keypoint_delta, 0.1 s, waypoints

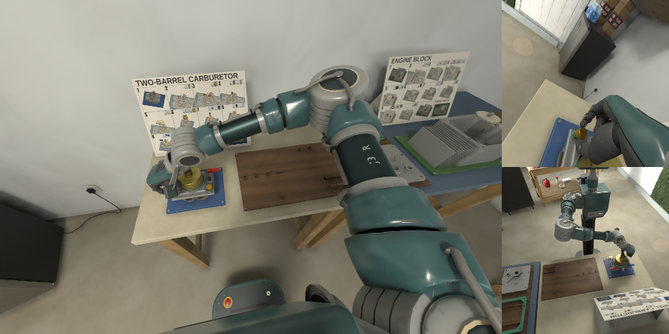R -250 465 263, -2 100 3, -100 -2 3, 11, tips 12 29 124, 19 64 125, 7 45 69, -10 41 62, -21 40 56. Base. Head -10 52. Camera 543, 0 79 61, 100 0 0

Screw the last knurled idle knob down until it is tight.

R500500500492499500508500500t489506500i510494500m500500499r500500499l500500499 B500500500 E502499
